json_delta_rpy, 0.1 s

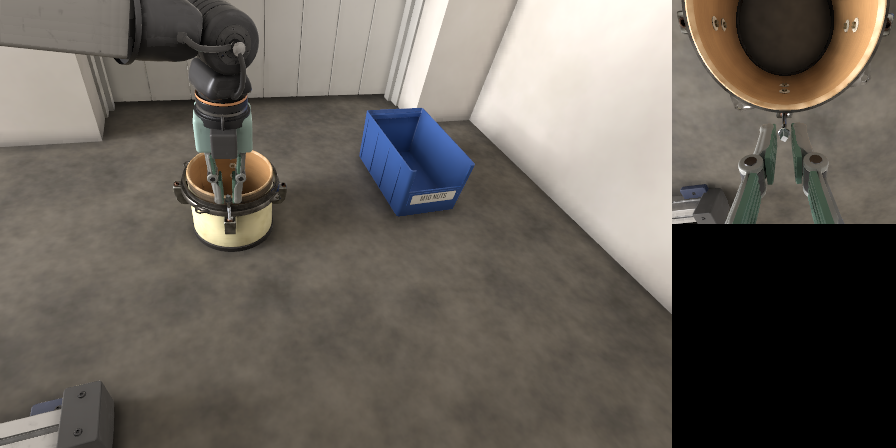R 907 338 156, 0 0 -100, 99 -13 0, 13. Base. Camera 859 -141 555, 32 65 -69, 94 -32 13

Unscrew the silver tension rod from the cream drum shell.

{"arm": {"rotation": {"roll": -0.1, "pitch": -0.5, "yaw": -5.8}, "grip": 0.00}}
